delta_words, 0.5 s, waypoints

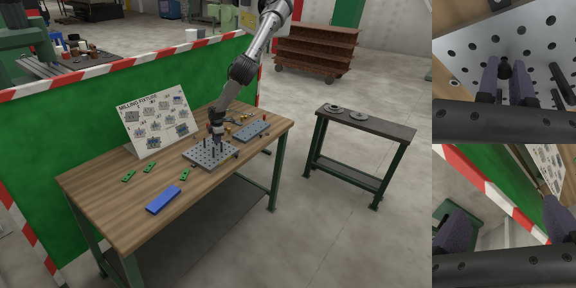R -281 187 1541, 0 100 0, 29 0 -96, 94. L -2 798 1198, -1 100 1, 31 1 -95, 19. Base. Camera 1739, 0 57 82, 100 1 0

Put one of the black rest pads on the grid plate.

R right 0 L down 12 close 18 B500500500
